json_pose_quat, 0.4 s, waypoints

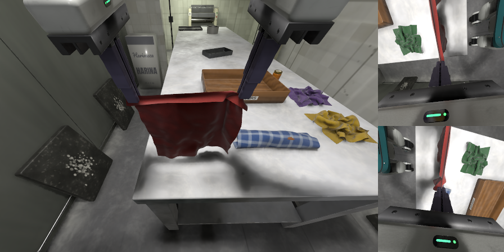R 400 -123 288, 17 0 -99, 99 0 17, 2. L 399 125 279, 18 0 -98, -98 0 -18, 2. Base. Head 0 45. Camera 151 0 429, 71 0 -71, 0 -100 0
{"right": {"position": [0.400, -0.123, 0.288], "rotation": [0.060, 0.704, 0.705, 0.060], "gripper": 0.002}, "left": {"position": [0.399, 0.125, 0.279], "rotation": [0.062, -0.706, 0.703, -0.065], "gripper": 0.002}, "base": [0.000, 0.000, 0.000], "head": [-0.001, 0.784]}

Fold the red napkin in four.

{"right": {"position": [0.400, -0.124, 0.288], "rotation": [0.062, 0.705, 0.704, 0.059], "gripper": 0.000}, "left": {"position": [0.399, 0.126, 0.278], "rotation": [0.064, -0.706, 0.703, -0.063], "gripper": 0.000}, "head": [-0.003, 0.783]}
